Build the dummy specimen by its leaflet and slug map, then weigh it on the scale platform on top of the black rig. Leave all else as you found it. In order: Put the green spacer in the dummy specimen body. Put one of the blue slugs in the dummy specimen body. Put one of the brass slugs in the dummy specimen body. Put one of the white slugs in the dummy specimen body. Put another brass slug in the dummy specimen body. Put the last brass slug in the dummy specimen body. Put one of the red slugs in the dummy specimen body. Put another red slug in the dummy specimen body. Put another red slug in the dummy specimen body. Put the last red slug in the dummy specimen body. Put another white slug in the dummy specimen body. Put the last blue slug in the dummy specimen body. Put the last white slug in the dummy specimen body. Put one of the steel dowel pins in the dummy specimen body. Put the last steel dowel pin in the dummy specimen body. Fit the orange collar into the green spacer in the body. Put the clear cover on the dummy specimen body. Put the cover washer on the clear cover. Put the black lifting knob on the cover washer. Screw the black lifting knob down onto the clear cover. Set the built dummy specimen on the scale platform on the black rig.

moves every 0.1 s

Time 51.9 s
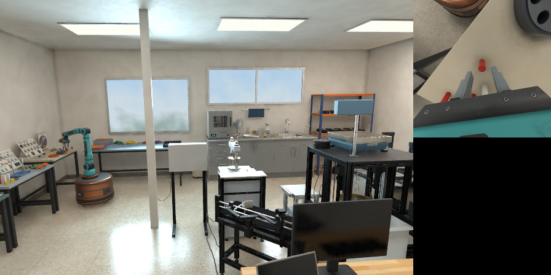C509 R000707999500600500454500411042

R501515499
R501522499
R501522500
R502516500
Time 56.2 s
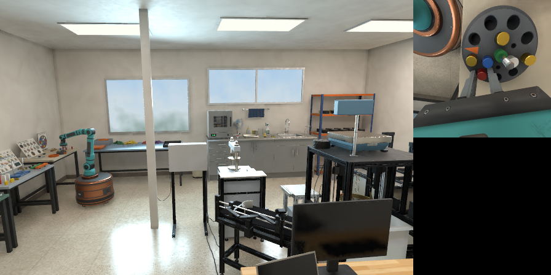C509 R000713999500600500412500452025

R500486502
R498474507
R490469523500499500500
R481470540500498500517
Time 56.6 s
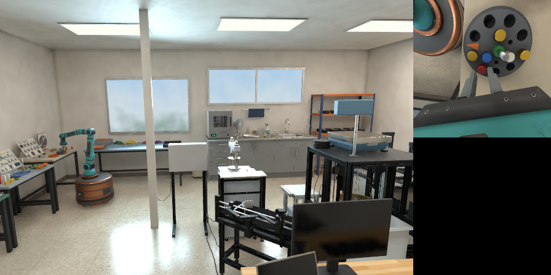C509 R000707999500600500412500452025

R473479556500498500500
R469487565500498500500
R468493570501498500500
R468496571501498500500
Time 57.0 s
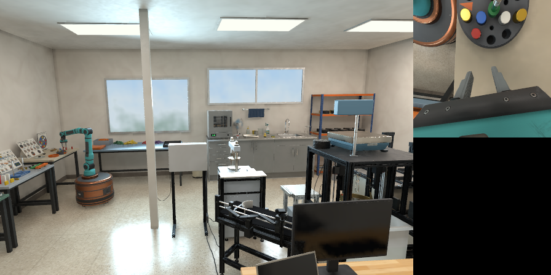C509 R000702999500600499413500450042

R468496572501498500500
R468497571501498501500
R468497571501498501500
R467497571501497501500
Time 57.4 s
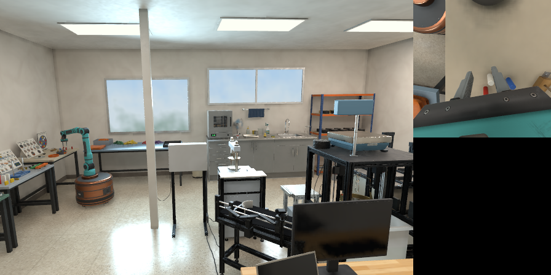C509 R000701999500600500415500448042

R467499570
R469503567501498500500
R477513551
R485521533501499500500
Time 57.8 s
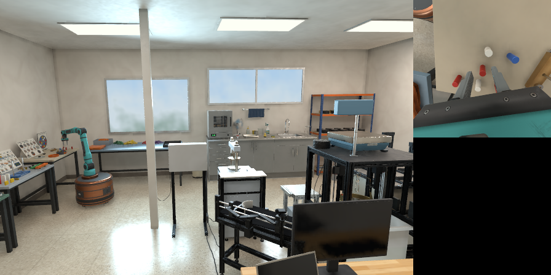C509 R000702999500600500416500446042

R493519516
hold
hold
hold
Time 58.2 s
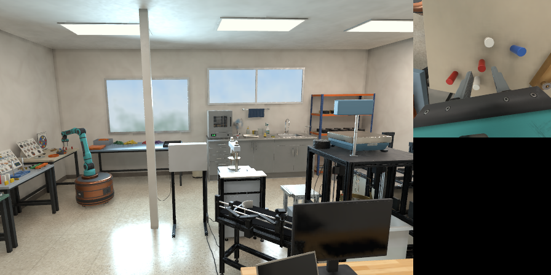C509 R000707999500600500416501446042

hold
R501507499
R502515499
R502521499
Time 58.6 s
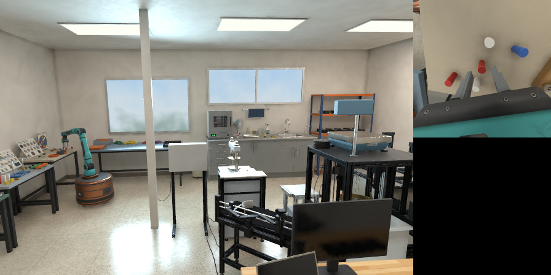C509 R000710999500600501416501446042

R502521500
R501515500
R501508500
hold
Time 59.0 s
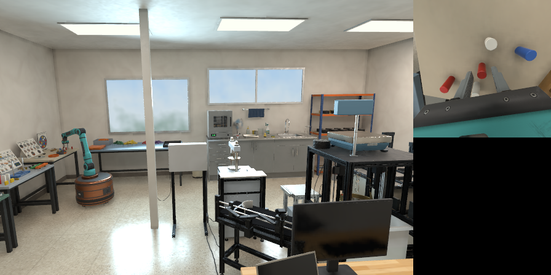C509 R000715999500600501416501446042

R501500499500500500472
hold
hold
hold
R502497499
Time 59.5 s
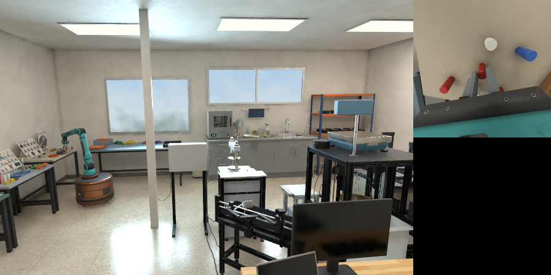C509 R000715999500600501416501446019

R502488499500500500494
R502476497
R505461489
R508452479500499501500
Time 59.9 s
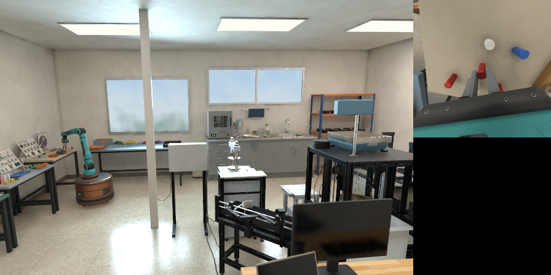C509 R000708999501600500416501446019

R514454463500498501500
R518463450500497500500
R521477440
R523487436499497500500
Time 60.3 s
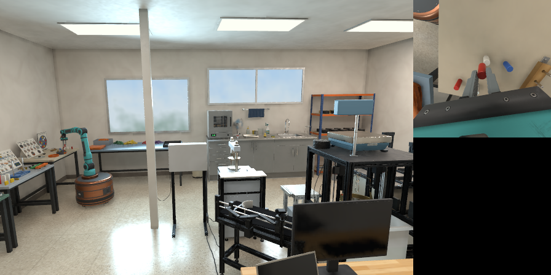C509 R000697999500600501418501443019

R524494434499497500500
R525496434499497500500
R524496433499497500500
R524496433
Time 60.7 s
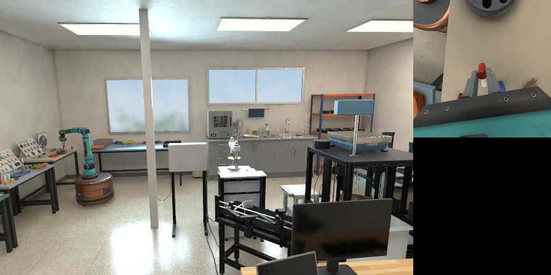C509 R000696999500600501419501441019

R524496433500497500500
R525497433
R524501435500497500500
R522506439499498500500
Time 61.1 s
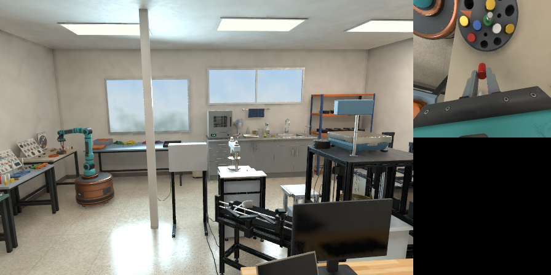C509 R000696999500600501421501439019

R517514454499498500500
R511520471
R506518486
hold
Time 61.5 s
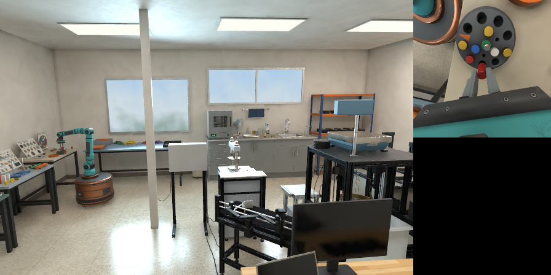C509 R000702999501600501422501437019

hold
hold
hold
R501502500
R501505500
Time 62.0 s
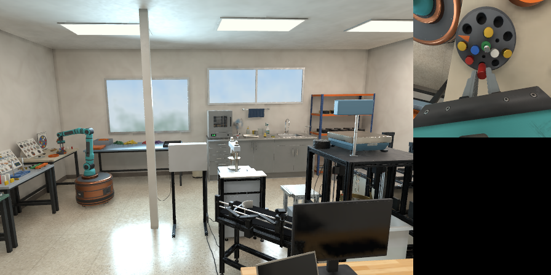C509 R000702999500600500422501437019

R501508500
R501509500
R501513500
R501517500
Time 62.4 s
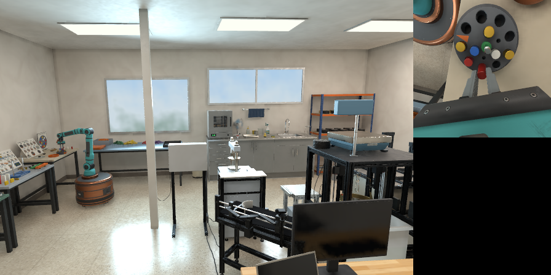C509 R000705999500600500422501437019

R501521500
R501520500
R501515500
hold
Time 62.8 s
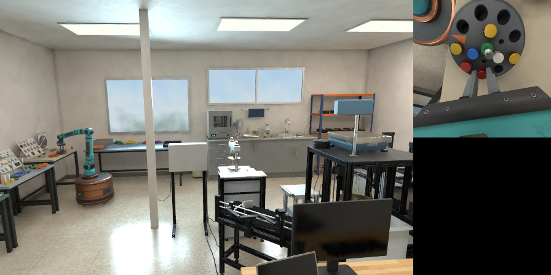C509 R000712999500600500422501437019

hold
hold
R501501500500500500510
R501501500500500500506
hold
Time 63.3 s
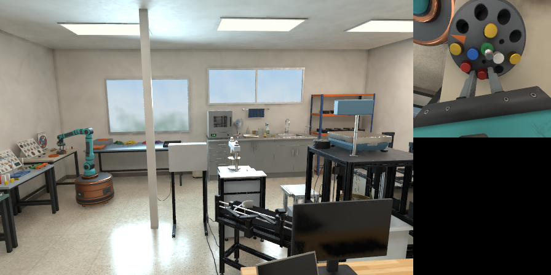C509 R000713999500600500422501437025

hold
R501496500
R501486501
R500474505
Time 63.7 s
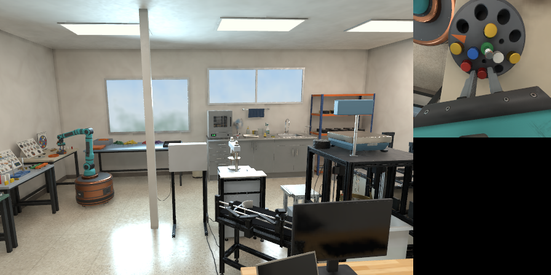C509 R000711999500600500422500437025

R499463520
R498459537500500500517
R497469556
R496482567
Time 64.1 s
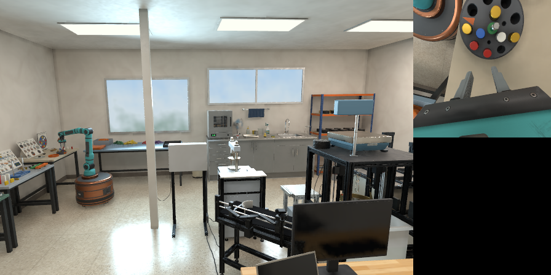C509 R000700999500600500422500437042

R496493574
R496498577
R496500578
R496500579
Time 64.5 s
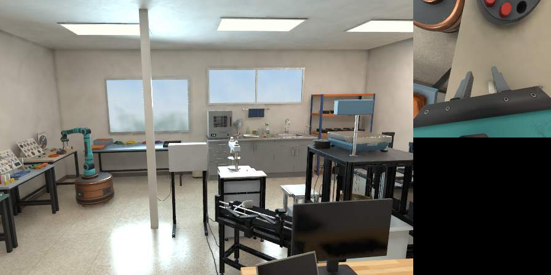C509 R000699999500600499422500437042

R496500579
R496500578
R496500578
R496501578
